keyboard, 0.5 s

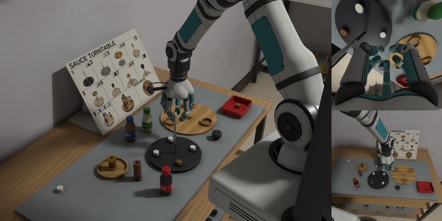R 44 800 1195, 0 100 1, 62 0 78, 30, tips 0 -23 146, 22 -7 146, 14 19 147, -13 18 147, -23 -7 146. Base. Camera 931, 0 55 84, 100 0 0

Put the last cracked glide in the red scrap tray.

> d59 r35 s57
